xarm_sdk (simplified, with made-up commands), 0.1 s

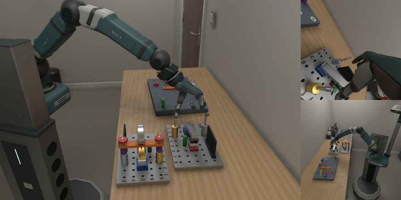R 35 -698 134, -30 -13 -94, 37 -93 1, 72, tips 15 -12 123, 16 105 124, 6 44 74. Base. Camera -735 -782 596, 84 27 -46, 29 -96 -2
arm.set_servo_cartesian([35.4, -698.5, 134.0, 179.5, 19.2, 21.4])
arm.set_gripper_position(633)
arm.move_thumb(15.2, -12.1, 122.9)
arm.move_index(15.6, 105.2, 123.6)
arm.move_middle(6.0, 43.6, 74.5)
base.move(0.0, 0.0, 0.0)

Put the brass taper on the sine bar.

arm.set_servo_cartesian([37.3, -698.1, 136.9, 179.4, 18.9, 21.1])
arm.set_gripper_position(605)
arm.move_thumb(15.3, -7.2, 123.9)
arm.move_index(15.6, 100.8, 124.6)
arm.move_middle(6.0, 43.1, 74.1)
